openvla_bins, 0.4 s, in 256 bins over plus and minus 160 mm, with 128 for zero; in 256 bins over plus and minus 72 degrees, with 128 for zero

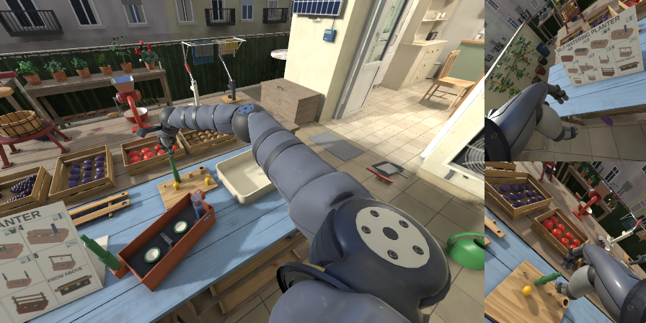R -315 -41 790, 0 76 65, -66 -48 58, 34, tips 15 22 125, 24 72 126, 6 71 125, -10 40 66, -21 39 60. L -545 362 103, 0 76 65, 78 40 -47, 58, tips 15 -10 125, 23 -83 125, 6 -83 125, -10 -40 66, -22 -39 59. Base. Head -46 40. Camera 680, 0 -76 -65

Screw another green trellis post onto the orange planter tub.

128 135 133 128 128 128 91 128 128 128 128 128 128 128 128 128 128 128 128 128 128 128 128 128 128 128 128 128 155 128 128 128 128 128 128 128 128 128 128 128 128 128 128 128 128 128 128 128 128
